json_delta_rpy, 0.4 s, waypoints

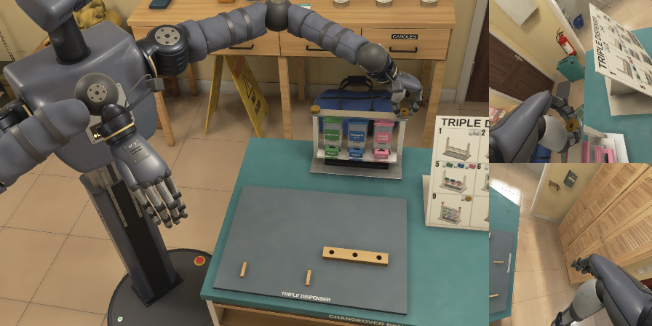R 484 -58 445, 0 0 -100, 100 0 0, 96, tips 15 -12 123, 21 106 124, 4 106 125, -13 107 122, -28 104 102. L 491 672 214, -1 0 -100, -39 -92 0, 19, tips 17 -30 124, 23 -63 125, 6 -65 125, -10 -41 57, -22 -41 52. Base. Camera 1115 -274 1123, -60 39 -70, 63 77 -12

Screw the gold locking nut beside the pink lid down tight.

{"right": {"position": {"x": -0.1, "y": -0.2, "z": 0.0}, "rotation": {"roll": 0.0, "pitch": -0.1, "yaw": 0.0}}, "left": {"position": {"x": -1.5, "y": 0.6, "z": 0.2}, "rotation": {"roll": -0.4, "pitch": -0.5, "yaw": -40.7}, "grip": 0.04, "thumb": {"thumb_x": -2.1, "thumb_y": -10.1, "thumb_z": -3.0}, "index": {"index_x": -0.2, "index_y": 5.6, "index_z": -1.4}, "middle": {"middle_x": -0.1, "middle_y": 4.8, "middle_z": -1.9}, "ring": {"ring_x": -0.4, "ring_y": -1.3, "ring_z": -1.1}, "little": {"little_x": 0.4, "little_y": 0.0, "little_z": 0.0}}}
